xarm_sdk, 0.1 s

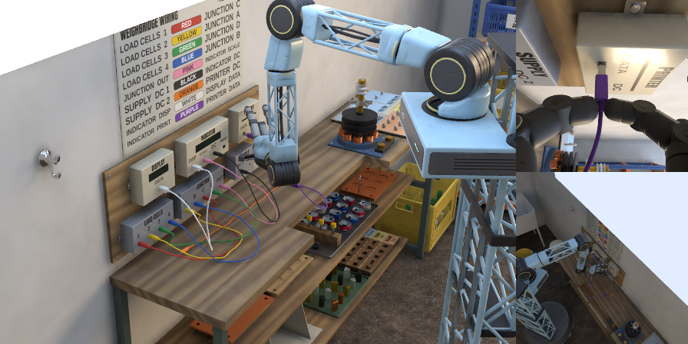R 564 -511 1022, 31 -95 0, -3 -1 100, 4, tips 0 -16 160, 30 94 176, 0 12 162, -30 94 176. Base. Camera 536 1766 2041, 1 -89 -45, -100 -1 1
arm.set_servo_cartesian([563.6, -510.5, 1021.9, 90.0, -1.6, 18.3])
arm.set_gripper_position(25)
arm.move_thumb(0.0, -15.8, 159.5)
arm.move_index(30.3, 94.0, 175.9)
arm.move_middle(0.0, 12.0, 162.0)
arm.move_ring(-30.3, 94.5, 176.1)
base.move(0.0, 0.0, 0.0)

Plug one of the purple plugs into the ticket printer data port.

arm.set_servo_cartesian([566.2, -512.1, 1022.2, 90.0, -1.6, 18.3])
arm.set_gripper_position(0)
arm.move_thumb(0.0, -4.8, 152.6)
arm.move_index(30.3, 94.1, 175.8)
arm.move_middle(0.0, -5.0, 151.8)
arm.move_ring(-30.3, 94.8, 175.9)
base.move(0.1, 0.0, 0.0)
